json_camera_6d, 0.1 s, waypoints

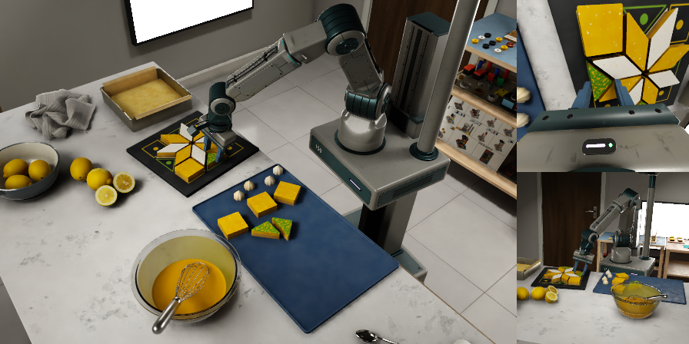R -135 -58 1492, -18 61 77, -69 -64 35, 43. Base. Camera 1004, 1 -74 -67
{"arm": {"position": [-0.135, -0.058, 1.492], "rotation": [-0.703, 0.469, -0.535, -0.689, -0.638, 0.345], "gripper": 0.043}, "base": [0.000, 0.000, 0.000]}

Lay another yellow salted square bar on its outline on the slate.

{"arm": {"position": [-0.135, -0.071, 1.479], "rotation": [-0.703, 0.469, -0.535, -0.702, -0.575, 0.420], "gripper": 0.043}, "base": [0.000, 0.000, 0.000]}
